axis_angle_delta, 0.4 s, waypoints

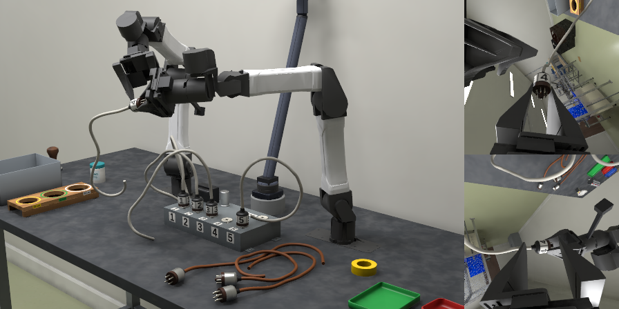R 345 -120 361, 55 63 -55, -62 75 24, 60. L 396 -69 369, 39 -92 -11, 55 32 -77, 31. Camera 1539 1267 692, -71 -65 -25, -67 74 -2

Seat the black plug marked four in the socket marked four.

right position: -0.4 1.3 1.2; rotation: 0.49 0.71 -0.51 38.8
left position: -0.1 0.6 0.4; rotation: -0.17 0.90 0.41 8.3; gripper: 2.1
